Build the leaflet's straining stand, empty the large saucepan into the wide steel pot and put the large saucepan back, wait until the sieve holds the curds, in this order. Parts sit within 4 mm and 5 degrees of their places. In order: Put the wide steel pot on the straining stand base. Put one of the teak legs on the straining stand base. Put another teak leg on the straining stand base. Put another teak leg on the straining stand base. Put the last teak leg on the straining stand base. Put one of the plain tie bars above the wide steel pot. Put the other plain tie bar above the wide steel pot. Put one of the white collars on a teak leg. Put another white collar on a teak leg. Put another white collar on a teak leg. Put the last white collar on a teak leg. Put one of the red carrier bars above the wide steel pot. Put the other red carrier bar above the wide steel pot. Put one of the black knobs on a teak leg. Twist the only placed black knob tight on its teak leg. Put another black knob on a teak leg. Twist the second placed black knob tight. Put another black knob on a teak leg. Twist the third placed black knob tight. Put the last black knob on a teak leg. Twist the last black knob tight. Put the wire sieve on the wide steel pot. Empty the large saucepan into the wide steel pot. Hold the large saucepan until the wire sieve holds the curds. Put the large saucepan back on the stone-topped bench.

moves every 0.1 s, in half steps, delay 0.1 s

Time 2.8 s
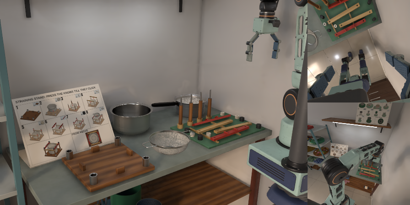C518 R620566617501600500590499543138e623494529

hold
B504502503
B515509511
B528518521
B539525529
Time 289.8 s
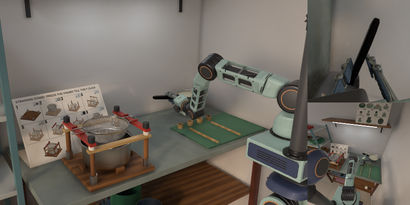C518 R526641713459501591456412481039e560569595

R502486496513500478500
R502486496513498478500
R502486496512498479500
R501486498512500479500
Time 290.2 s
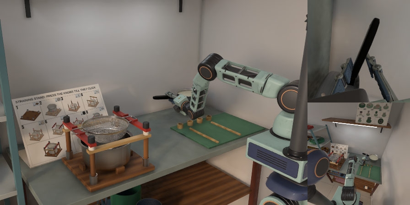C518 R526641713458501591454414480039e560569595

hold
R500486496
Re504494504
Re506492505
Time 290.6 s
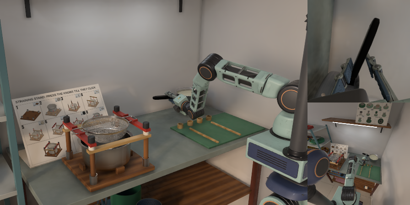C518 R525641713459501591453414479039e559570595

Re499496497
Re495498493
Re493500492
Re493500492
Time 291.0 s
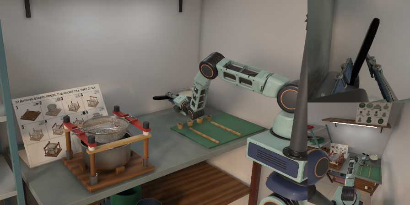C518 R526641713459501591453414480039e561568597

Re491502491
Re490500488
R502486496512500479500e490500488
Re493500492
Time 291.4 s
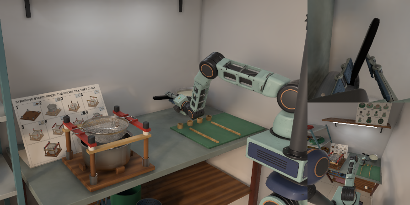C518 R526641713459501591453414480039e561568597

Re493500492
Re493502492
Re493500492
Re491502491
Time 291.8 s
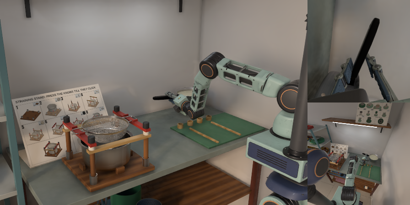C518 R526641713459501591452415479039e562568597

Re491502491
Re491502491
Re491502491
Re490500488
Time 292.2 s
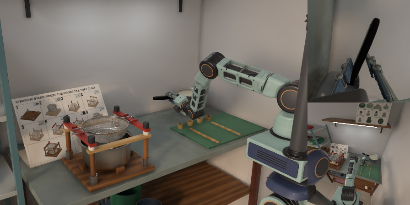C518 R526641713459501591452415479039e562568597

Re491502491
Re491502491
Re491502491
Re491502491
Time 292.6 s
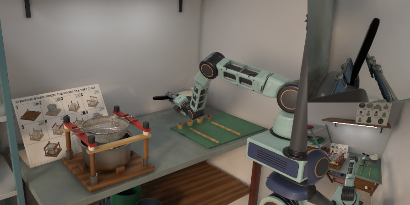C518 R526641713459501591452415479039e562568597

Re493500492
R500484496e487500485
R497480487512498484500e484502483
R492478476e483494480
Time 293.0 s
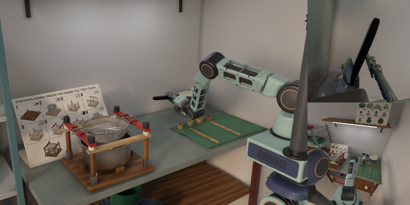C518 R526641713459501591452415480039e561568597

R487474467512496481500e482486478
R484472461512494481500e481482475
R484470456512494481500e479480470
R479466447512492484500e477476464
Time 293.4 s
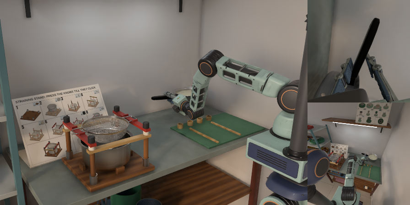C518 R523639707457501590452415478039e559565593

R475464438512490484500e478474463
R472462435513490482500e481470462
R471462432512492484500e480470459
R470460429512490484500e481472457
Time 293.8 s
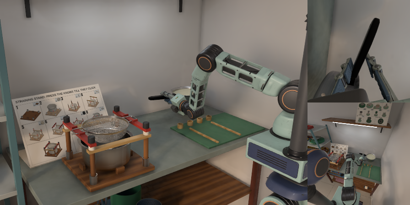C518 R518635695452502588453415476039e556558587

R470462429512488484500e483474458
R471462432512490484500e485474457
R472462430512490484500e487474458
R472462430512490484500e489478459
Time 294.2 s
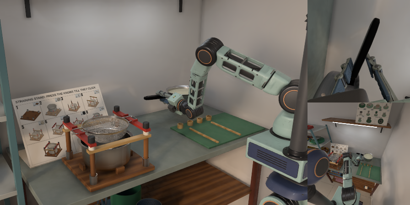C518 R511629680447502585455414474039e554550579

R470462429514490485500e490478457
R472464430514490485500e490480457
R470464429514488485500e492482458
R470464429512490484500e494482457
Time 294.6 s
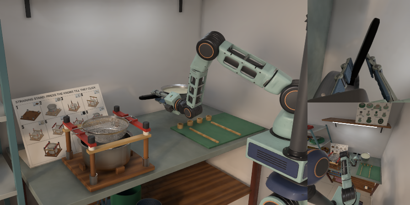C518 R504624666442502582457414472039e553543571

R470464429512490484500e497480456
R472462430514490485500e497482456
R472462430514490485500e498484459
R472464430514490485500e498484459
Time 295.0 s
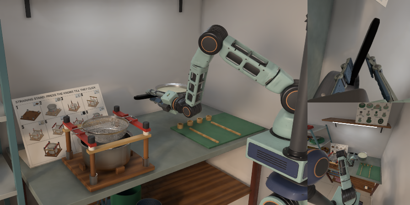C518 R497619651437503578458414469039e554536562

R471464428514488485500e500486460
R470464429516490486500e502488459
R470464429515490487500e504490460
R471464428515490487500e504488460
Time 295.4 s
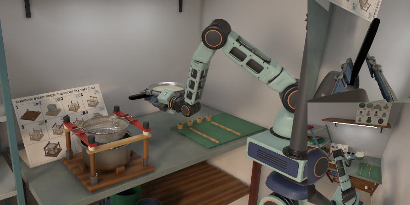C518 R491614637433503574460415467039e555530555

R474464431513490487500e505488462
R472464430516490486500e505490462
R471464428516488486500e507492463
R473464429516490486500e509492464
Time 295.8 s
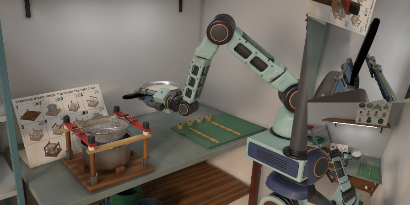C518 R484609622428504569462414465039e557525547

R472462430515490487500e510494467
R472462430515490487500e509496469
R472464430515488487500e507498472
R472464430515488487500e507500472
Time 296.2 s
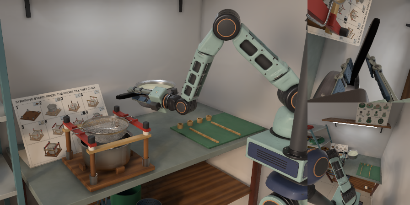C518 R477604607424504565464414464039e561520541

R472464430518490486500e507502472
R472464430518490486500e508502470
R474462431517490488500e507504472
R474464431517488488500e506504474
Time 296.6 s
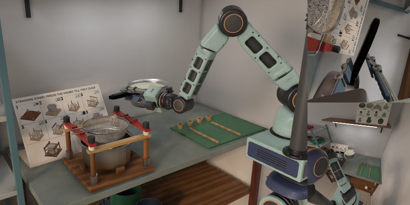C518 R470599593420505560466414462039e564517535

R474464431517490488500e506504474
R473464429517488488500e505506476
R474464431517490488500e505506476
R474462431520488492500e503508477
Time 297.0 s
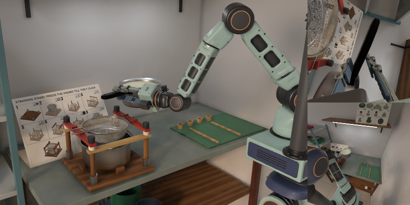C518 R463594578417505555468414460039e567514530

R476462430523490494500e501510476
R475464429521488493500e502508479
R474464431518490491500e504504478
R474462431519490494500e502504479
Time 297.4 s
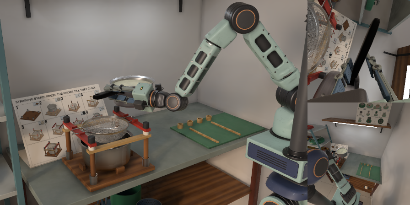C518 R457589563413503550472414457039e569514526

R475464432521490493500e503504477
R475462429521488493500e503504477
R475462434521490493500e502504479
R474464431519490494500e497508479
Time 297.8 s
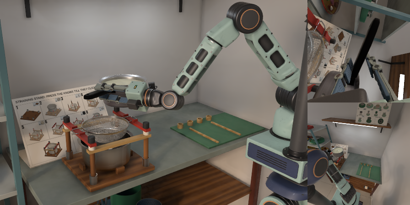C518 R450583549410503543476414455039e570514522

R474468431521490495500e495510479
R474474427521490495500e492512476
R475478429521492495500e488516474
R475486429519490494500e486520475
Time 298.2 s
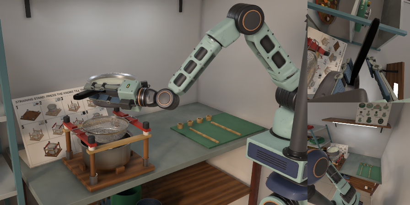C518 R443579534408502538479414453039e569515519

R475500434521490495500e479528474
R478514440521492495500e474534472
R483526454521494495500e471536472
R491532469e471536477
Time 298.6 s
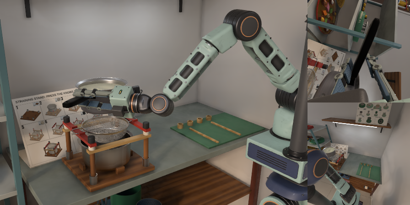C518 R436582520405502532482414452039e565520514

R498530486521498495500e476532481
R503524495e479528483
R504512500e485522486
R506506501e488518488
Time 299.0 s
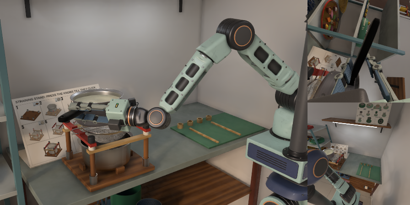C518 R434591515405503530483414453039e560526512

R505498498e494510490
R506490501521500497500e496508489
R505484503521500497500e498506490
Re500504491
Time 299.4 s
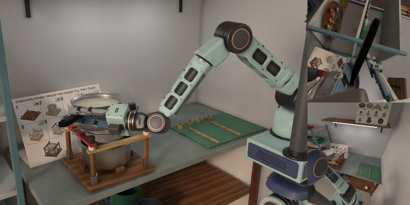C518 R434594514405503530483414452039e559528511

R505486503521500497500
hold
R504488500521500497500
hold
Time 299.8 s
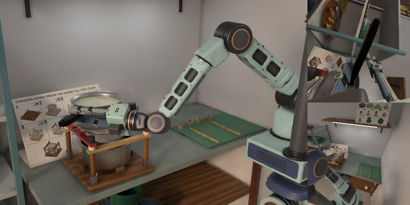C518 R434594515405502530483414452039e559528511

hold
R506486501521500497500
hold
hold
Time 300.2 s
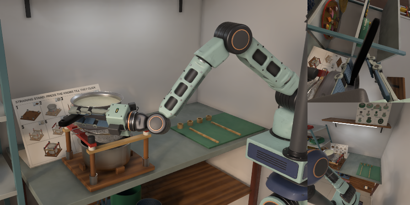C518 R434594514405501530484414451039e559528511

hold
hold
hold
hold
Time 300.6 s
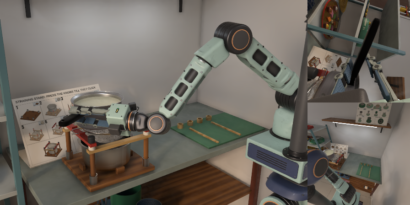C518 R434594515405501530484414451039e559528511

hold
hold
hold
hold
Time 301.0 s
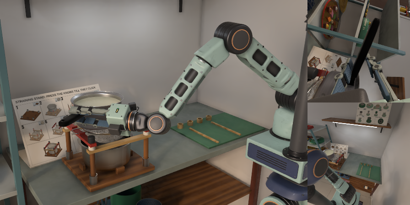C518 R434594515405501530484414451039e559528511

hold
hold
hold
hold
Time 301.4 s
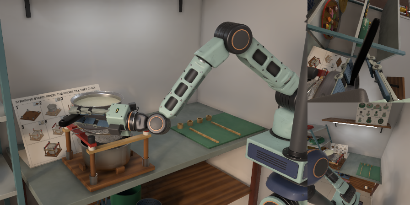C518 R434594515405501530484414451039e559528511

hold
hold
hold
hold
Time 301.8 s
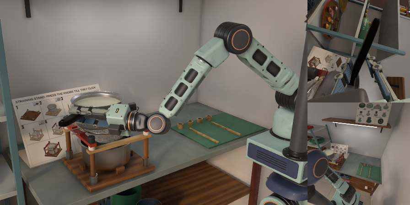C518 R434594515405501530484414451039e559528511

hold
hold
R504488500519500498500
hold
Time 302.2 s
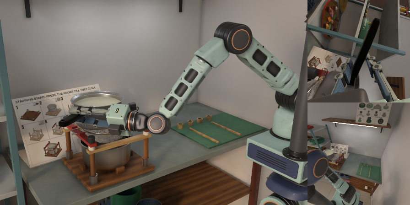C518 R434594515405501530484414451039e559528511

R504490502517500497500
R504488502516502499500
R502486501514502498500
R503486499513500500500
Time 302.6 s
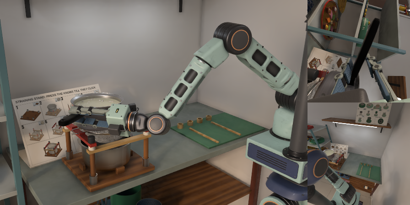C518 R434594515405501530485413454039e558529511

R504484500513498500500
R505488503512500499500
R504484502512502499500
R504484502512502499500
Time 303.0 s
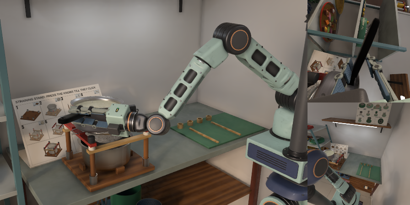C518 R434594514405500530487409460039e558528512

R505482503513500500500
R505482503514500498500
R505480503514500498500
R506478501512500499500
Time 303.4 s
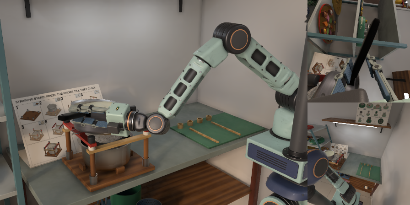C518 R434593515405500531488407465039e558528512

R507480504512500499500
R505480503514500498500
R504480504516500499500
R504480504516500499500
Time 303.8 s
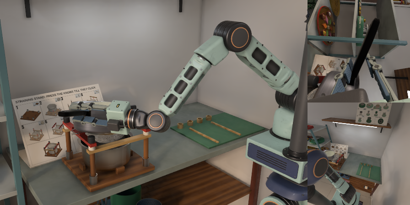C518 R434591515405501530490405470039e559527513

R504480504514500498500
R505480503
R506482501515502496500
R506482501514502498500
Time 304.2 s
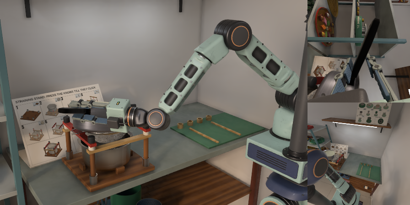C518 R434590516405500530491404473039e559526514

R506482501
R504480504516498499500
R504480504514500498500
R505480503514500498500
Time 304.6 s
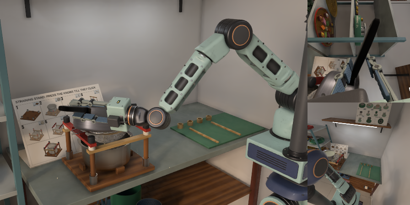C518 R434589516405500531492403476039e560525514

R506480501515500496500
R505480503515500496500
R505482503514500498500
R505484503513500500500
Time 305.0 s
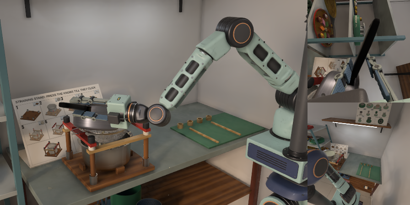C518 R434587517405501531492403479039e561524515

R505484503514500498500
R505482503514500498500
R505480503514500498500
R505484503513500497500
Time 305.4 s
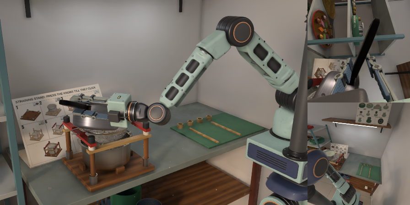C518 R435586517405500530494402481039e561523516

R505484503513500497500
R505484503512500499500
R504484504
R504484504514502498500
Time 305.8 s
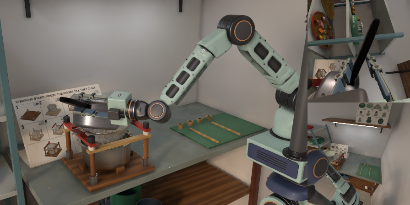C518 R435584517405501530494401485039e562522517

R505482503513502497500
R506482501512500499500
R505482503512498499500
R504484504512500499500
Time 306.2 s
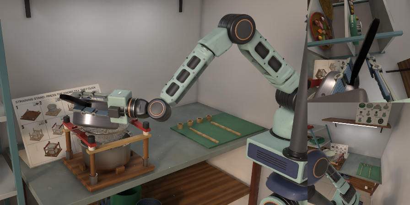C518 R435583518405501531495401487039e562522517

R505482503
R506484501512500499500
R505484503510500498500
R504484504510500498500
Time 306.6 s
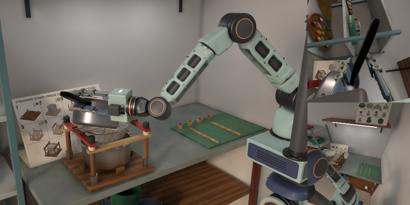C518 R435581518405500531496401489039e563521518

R504482502512500499500
R505482503512500499500
R505482503510500498500
R505480503510500498500
